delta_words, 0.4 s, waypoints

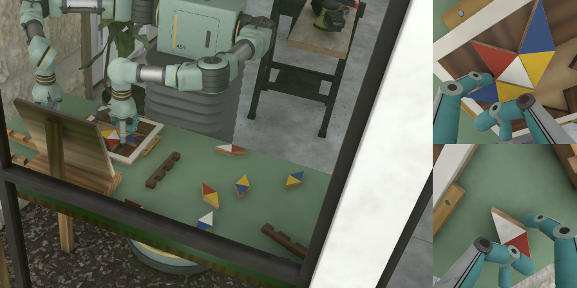R -448 968 1388, 0 100 0, -99 0 14, 53, tips 0 28 102, 33 19 147, -33 19 147. L -198 956 1328, 2 100 2, -95 1 32, 43, tips 0 -29 102, 26 -14 146, -27 -14 147. Base. Camera 989, 7 58 81, 99 -12 0

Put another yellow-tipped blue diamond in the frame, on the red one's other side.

R right 0 tipaway 0 open 1t500500500i501500500m499500500 L right 0 open 2t500501500i510494500m492495500
